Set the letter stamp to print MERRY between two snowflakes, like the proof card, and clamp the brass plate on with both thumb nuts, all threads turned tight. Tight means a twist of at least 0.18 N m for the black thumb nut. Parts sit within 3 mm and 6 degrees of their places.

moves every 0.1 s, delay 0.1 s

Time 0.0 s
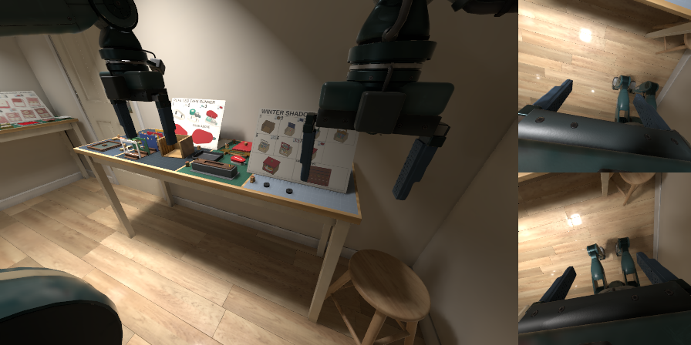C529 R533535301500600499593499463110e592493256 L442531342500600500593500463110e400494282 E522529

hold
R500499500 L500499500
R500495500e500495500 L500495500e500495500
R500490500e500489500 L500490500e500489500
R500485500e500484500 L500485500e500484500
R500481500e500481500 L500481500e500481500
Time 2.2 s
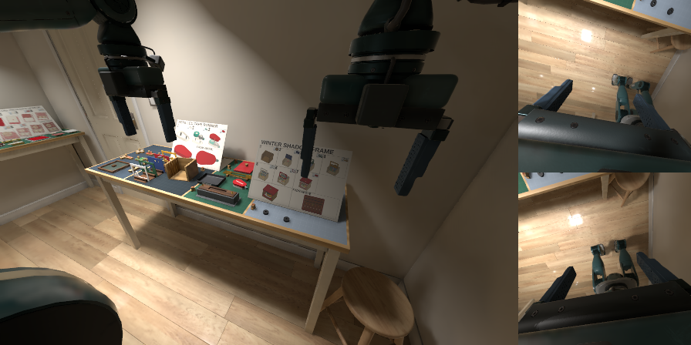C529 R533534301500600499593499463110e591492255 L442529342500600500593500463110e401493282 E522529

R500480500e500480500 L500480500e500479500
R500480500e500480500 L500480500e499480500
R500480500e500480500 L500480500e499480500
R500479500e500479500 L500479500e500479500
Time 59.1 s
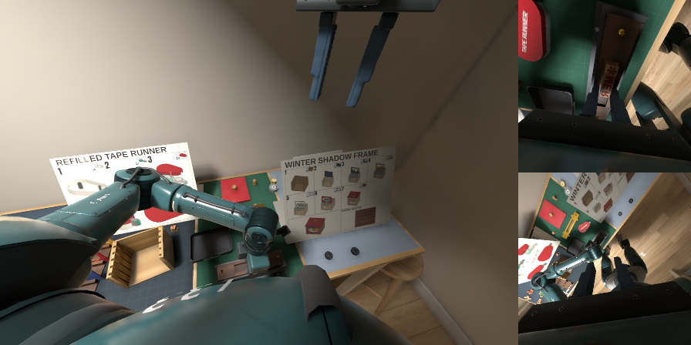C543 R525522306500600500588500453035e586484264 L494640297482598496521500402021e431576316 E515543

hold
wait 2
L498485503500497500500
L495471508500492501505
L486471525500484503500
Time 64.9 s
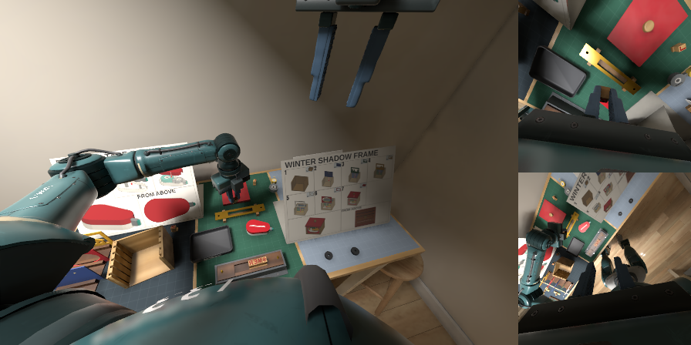C543 R525522306500600500588500453035e586484264 L481621344500600500579500561015e412564314 E515543

hold
hold
B500499501
B500497505
B500494511
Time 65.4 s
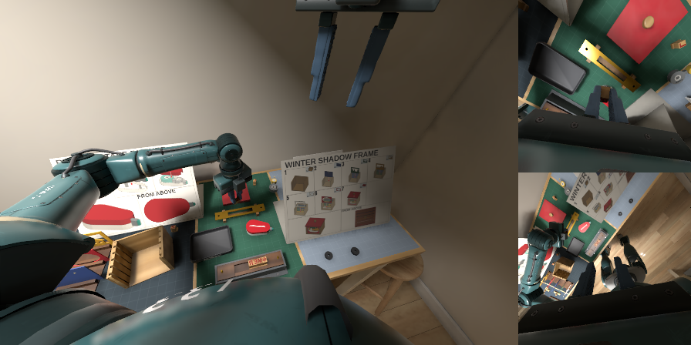C543 R525522306500600500588500453035e586484264 L482621344500600500579500561015e413564314 E515543

B499490517
B499486522
B499483527
B499480532
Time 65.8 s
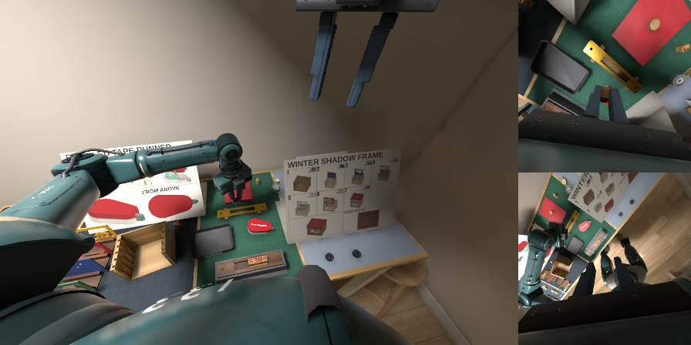C543 R525522306500600500588500453035e586484264 L482621344500600500579500561015e413564314 E515543

B499477537
B499474542
B499471546
B499469550
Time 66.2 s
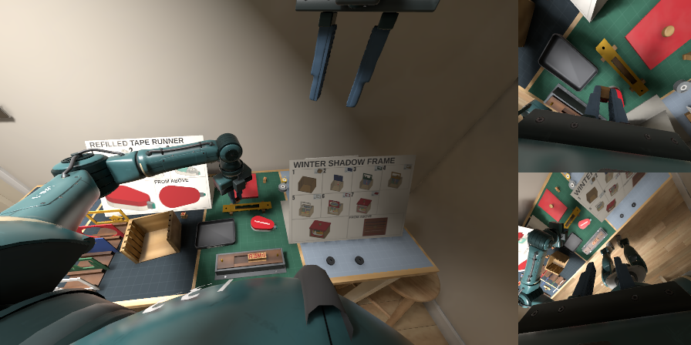C543 R525522306500600500588500453035e587484265 L482621344500600500579500561015e413564312 E515543

B500467554
B500465557
B499463560
B499462562
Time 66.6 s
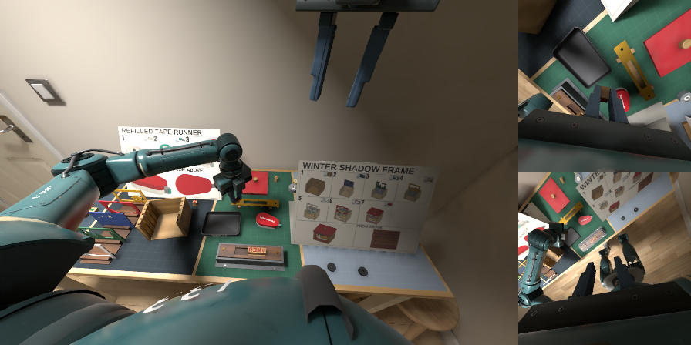C543 R525522306500600500588500453035e586484264 L482621344500600500579500561015e413564314 E515543

B499461564
B500460564
B500460565
B500460566
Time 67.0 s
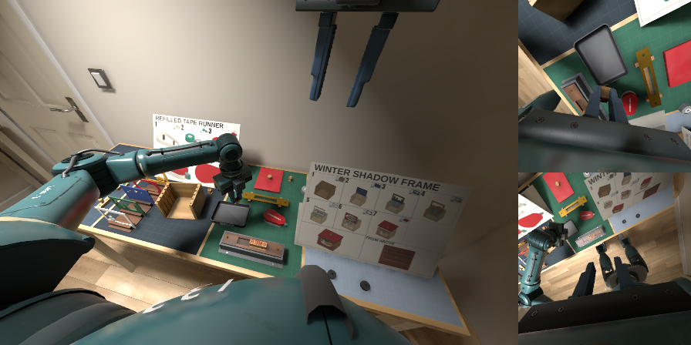C543 R525522306500600500588500453035e586484264 L482621344500600500579500561015e413564314 E515543

B499460565
B499461564
B499461563
B500462561
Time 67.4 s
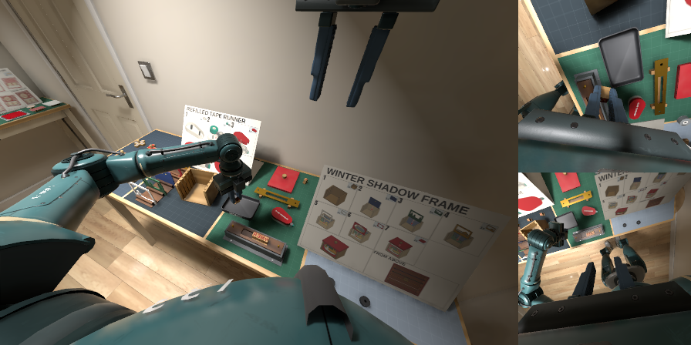C543 R525522306500600500588500453035e586484264 L482621344500600500579500561015e413564314 E515543

B500464559
B500466556
B499468552
B499469549
